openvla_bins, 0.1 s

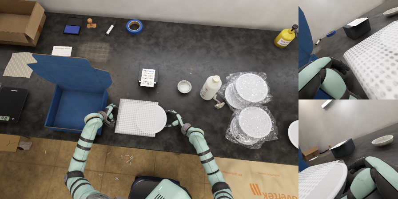R 95 110 1205, -93 3 35, 11 -92 36, 70, tips 13 -2 104, 18 81 105, 3 81 105. L -198 87 1217, 31 38 87, -11 93 -36, 70, tips 13 2 105, 18 -81 105, 4 -80 105. Base. Camera 1185, 0 -37 -93

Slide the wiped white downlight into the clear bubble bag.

119 127 129 128 127 128 222 128 128 128 128 128 128 128 128 128 128 128 128 128 128 128 221 128 128 128 128 128 128 128 128 128 128 128 128
